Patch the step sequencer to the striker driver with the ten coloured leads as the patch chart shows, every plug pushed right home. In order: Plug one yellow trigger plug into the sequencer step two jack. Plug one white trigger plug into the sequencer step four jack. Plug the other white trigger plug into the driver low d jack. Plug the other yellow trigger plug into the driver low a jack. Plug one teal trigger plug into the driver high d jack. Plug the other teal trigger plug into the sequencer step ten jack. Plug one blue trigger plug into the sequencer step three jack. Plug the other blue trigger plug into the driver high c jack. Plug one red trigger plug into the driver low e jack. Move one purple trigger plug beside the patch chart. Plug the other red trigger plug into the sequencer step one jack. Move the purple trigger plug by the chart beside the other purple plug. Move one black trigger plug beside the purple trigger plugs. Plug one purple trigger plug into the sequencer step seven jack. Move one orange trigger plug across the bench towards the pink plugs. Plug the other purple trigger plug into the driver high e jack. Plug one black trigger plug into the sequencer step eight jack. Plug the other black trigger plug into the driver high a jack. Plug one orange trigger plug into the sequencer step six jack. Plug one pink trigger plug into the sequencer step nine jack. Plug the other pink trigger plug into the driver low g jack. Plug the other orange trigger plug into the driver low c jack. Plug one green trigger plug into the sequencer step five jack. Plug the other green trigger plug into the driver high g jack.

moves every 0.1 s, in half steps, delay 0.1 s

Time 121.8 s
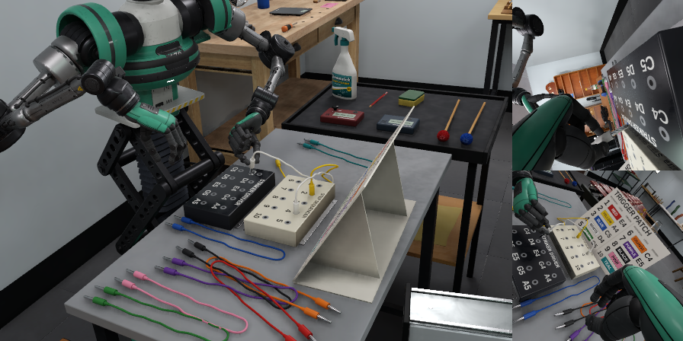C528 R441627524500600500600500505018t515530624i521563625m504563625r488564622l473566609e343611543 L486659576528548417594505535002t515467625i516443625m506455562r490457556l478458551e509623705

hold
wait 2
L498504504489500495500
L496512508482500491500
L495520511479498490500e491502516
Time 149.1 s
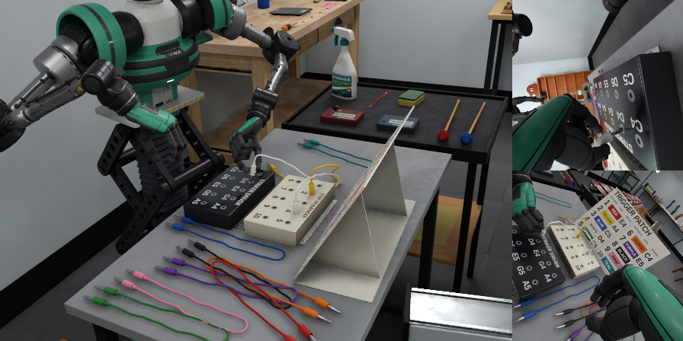C528 R441627524500600500600500505018t515530624i521563625m504563625r488564622l473566609e343611543 L486666581527561425594500534008t516470625i515437626m507456574r490460566l479461559e513620703

hold
L500500500
hold
Lt499497500i500503500
Lt499495500i500505500
Lt500495500i501506500
Lt500495500i501506500
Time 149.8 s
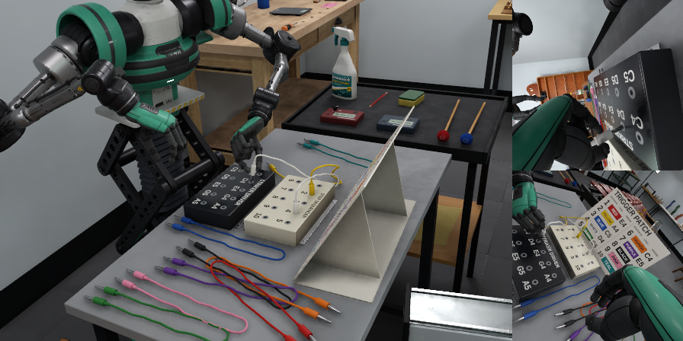C528 R441627524500600500600500505018t515530624i521563625m504563625r488564622l473566609e343611543 L487666580527561425594500534004t515467625i515439626m507456574r490460566l479461559e513619703

Lt501496499i501505499r500500499
Lt501491496i501510496m500500497r500500498l500499498
Lt501485495i502514494r500500497
Lt501485495m500500497r500500497l501500497
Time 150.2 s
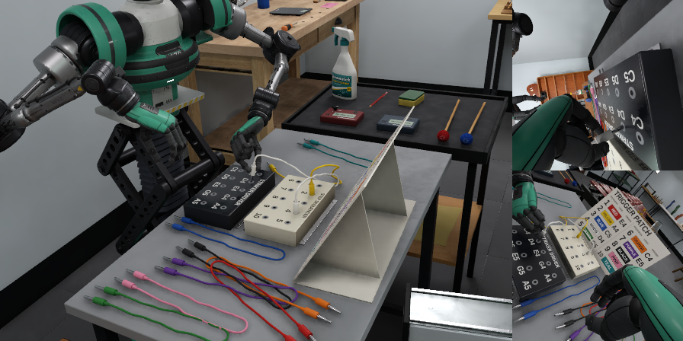C528 R441627524500600500600500505018t515530624i521563625m504563625r488564622l473566609e343611543 L487666580527561425594500534003t515466625i516441626m507456574r490460566l479461559e513619703

Li502514495m500500497r500500497l501500498
Lm500500497r500500497l501500498
Lm500500497r500500497l500500498
hold
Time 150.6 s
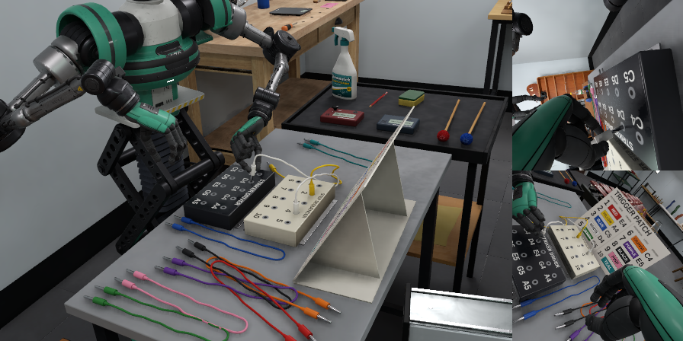C528 R441627524500600500600500505018t515530624i521563625m504563625r488564622l473566609e343611543 L487666580527561425594500534002t515465624i516441625m507456570r490460562l479460556e513619703

Lm500500497r500500497l500500498
hold
Lm500500497r500499498l500499498
hold
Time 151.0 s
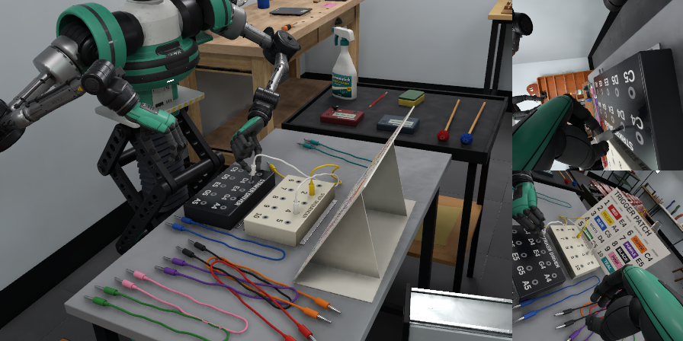C528 R441627524500600500600500505018t515530624i521563625m504563625r488564622l473566609e343611543 L487666580527561425594500534002t515465624i516441625m507456566r490460559l479460553e513619703

Lm500500497r500499498
hold
L498500501m500499498r499499499l500499499
L496500501499500498500
L491502501
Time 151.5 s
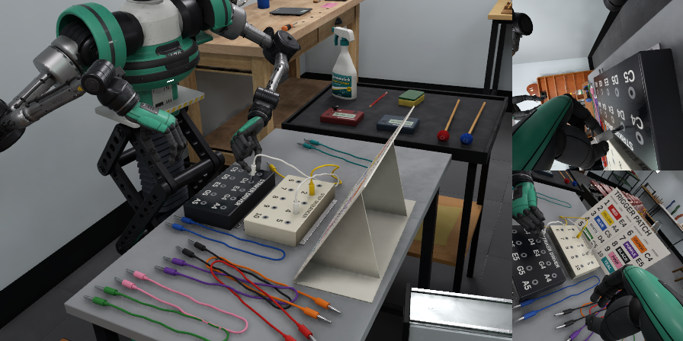C528 R441627524500600500600500505018t515530624i521563625m504563625r488564622l473566609e343611543 L486666580527561425594500534002t515465624i516441625m507455563r490459557l479459552e513619703

L490502500r500498499
L492506498
L494508499
L496510501
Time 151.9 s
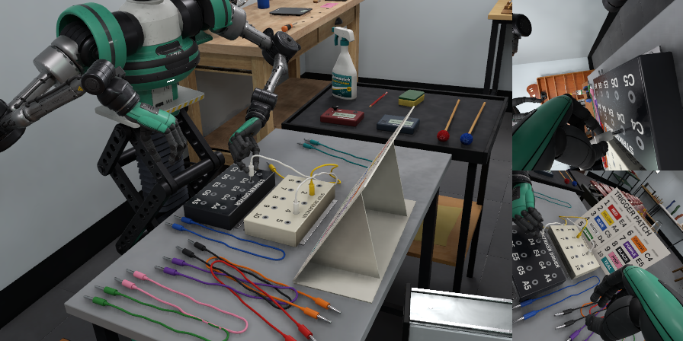C528 R441627524500600500600500505018t515530624i521563625m504563625r488564622l473566609e343611543 L485667580528560425594500534002t514465624i516441625m507455563r490457556l478459551e512620703

L498512501
hold
Lt505486496
hold
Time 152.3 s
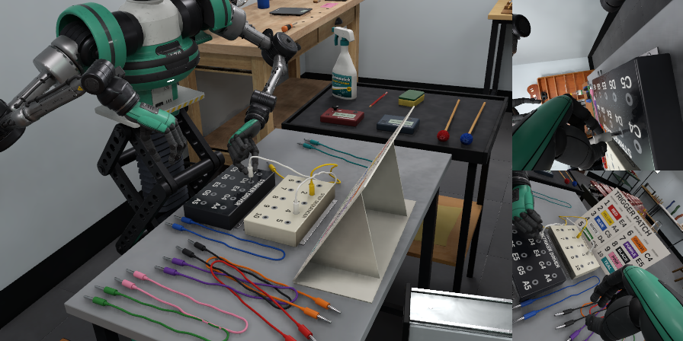C528 R441627524500600500600500505018t515530624i521563625m504563625r488564622l473566609e343611543 L484668580528560425594500534002t512465624i516441625m507455563r490457556l478459551e512621703

hold
L501504502t503493498i501507498
L501502502t499500500i500501500
L500500500t500501500i500499500
Lt500502500i500499500
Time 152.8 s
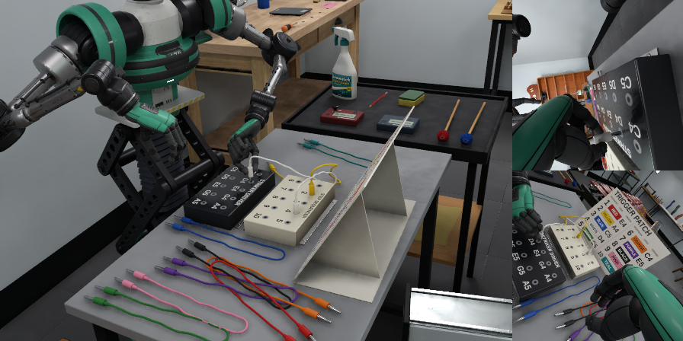C528 R441627524500600500600500505018t515530624i521563625m504563625r488564622l473566609e343611543 L484668581527560425594500534003t512466624i516440626m507455563r490457556l478459551e512621703

L502498499t501502500i500498500
Li500498500
L503498501t500501500
Lt501501500m500500502r500501502l500501502
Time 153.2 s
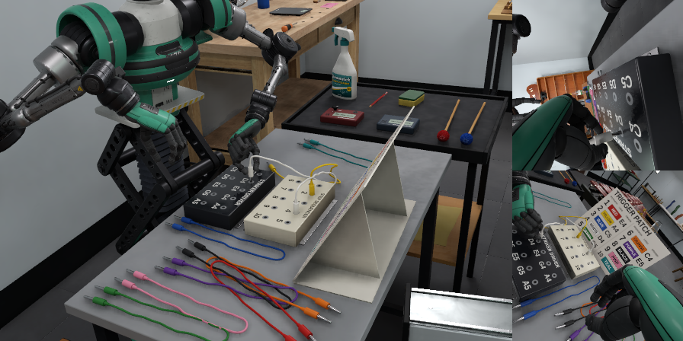C528 R441627524500600500600500505018t515530624i521563625m504563625r488564622l473566609e343611543 L485667580527560425594500534007t512468624i516438626m507455563r490457556l478459551e512621703

Lt502501500m500502507r500502506l500501503
Lm500501504r500501505l501503504
Lt502497500i500504500m499501509r500501508l501502507
Lt501495500i500506500
Li501506500r500501504
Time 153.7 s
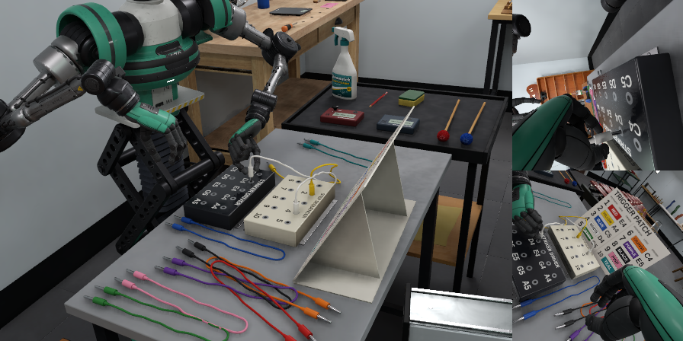C528 R441627524500600500600500505018t515530624i521563625m504563625r488564622l473566609e343611543 L485667580527560425594500534006t514469624i516438626m507456568r490459562l479461556e512620703

Lt500498500i500501499m500500502
Lt502487495i503516494m500500499r500500499l500499499
Lt503473488i505529486m500500497r500500497l501500497
Lt505463480i508538478
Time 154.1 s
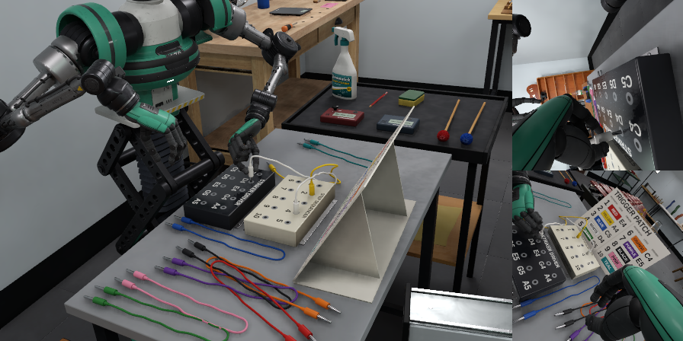C528 R441627524500600500600500505018t515530624i521563625m504563625r488564622l473566609e343611543 L485667580527560425594500534002t515466624i516441626m506456574r490460566l479461560e512620703

Lt505465481m500500497r500500497l501500497
Lt504465482m500500497r500500497l501500497
Lm500500497
Lm500500497r500500497l500500498
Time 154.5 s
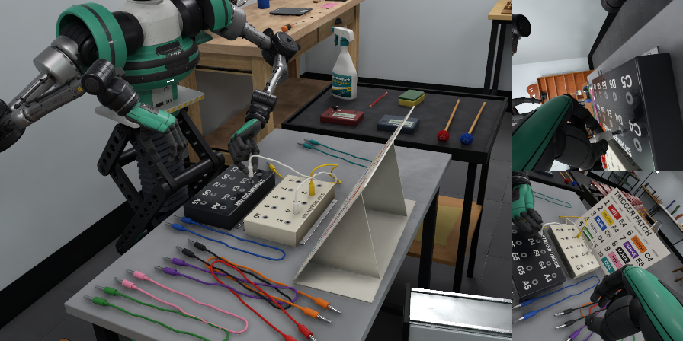C528 R441627524500600500600500505018t515530624i521563625m504563625r488564622l473566609e343611543 L485667580527560425594500534000t515464623i516442625m506456570r490460562l479461556e512620703

hold
L500504500t505466482m500500497r500499497l500499498
L500510500
L498518501
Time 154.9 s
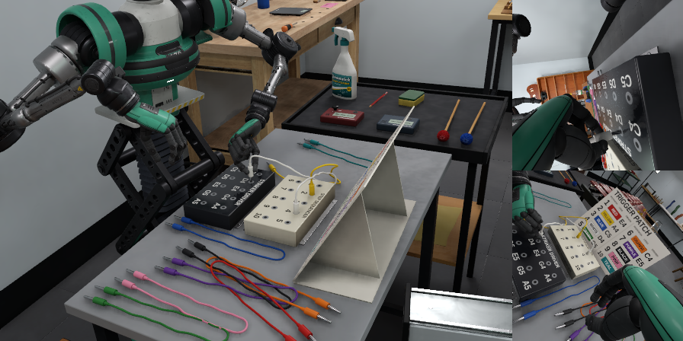C528 R441627524500600500600500505018t515530624i521563625m504563625r488564622l473566609e343611543 L485668580527560425594500534000t515464623i516442625m506456566r490459559l479461553e512621703

L499522503m500500497r499499498l500499499
L499522503
L501526502
L501528502m500499499r500499499l500499499
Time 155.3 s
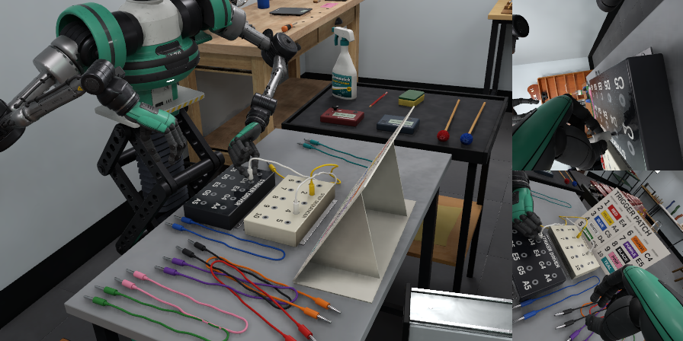C528 R441627524500600500600500505018t515530624i521563625m504563625r488564622l473566609e343611543 L485670580527559424594500534000t513463623i516442625m506456563r490458557l479459552e512621703

L501526502
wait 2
L501514502
L501516502
hold
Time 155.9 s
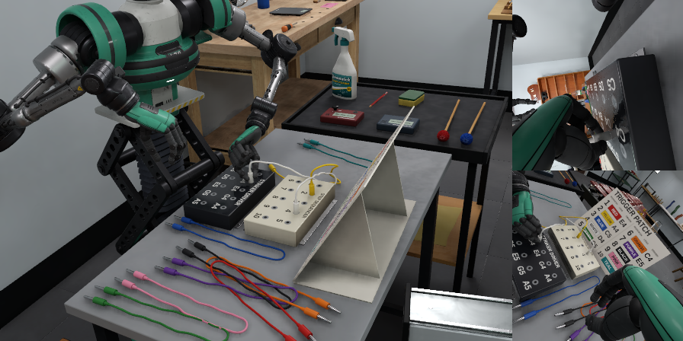C528 R441627524500600500600500505018t515530624i521563625m504563625r488564622l473566609e343611543 L485672580527559424594500534000t513463623i516442625m506455563r490458556l478458551e511622702

L501518502
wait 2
L501508502t504482493i504520492
L501502502t501500500i500501500
L501502502t499501500i499499500
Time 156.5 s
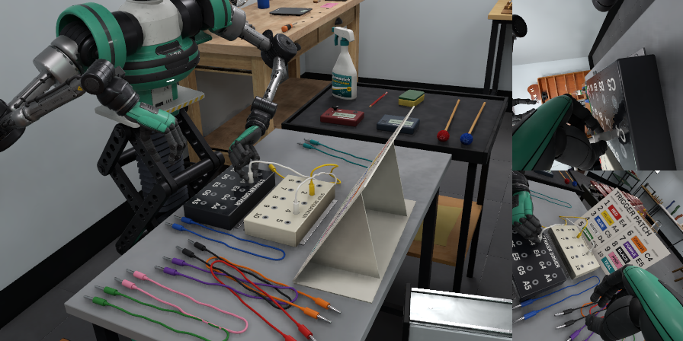C528 R441627524500600500600500505018t515530624i521563625m504563625r488564622l473566609e343611543 L485672580527559424594501534001t514464623i518441626m506455563r490458556l478458551e511622702

L501502502t499501500i498499500
L499494506t500501499i499499499
L495482513t500502499i499498499
L491462523t500503500i499497499
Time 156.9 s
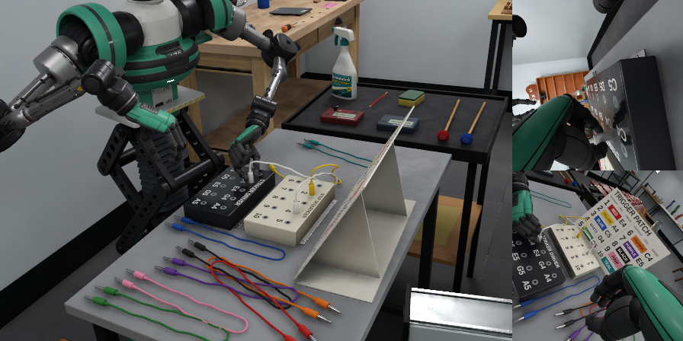C528 R441627524500600500600500505018t515530624i521563625m504563625r488564622l473566609e343611543 L485672581527560425594500534004t513466623i516439626m506455563r490458556l478458551e511622703

L491442526i500498500m500500501
L494420526506500501500t501502501m500499504r500502503l501502503
L501410523512500504500t502501501m500501506r500502506l500502505
L519418524527502511500m500503506r500501505l500501504
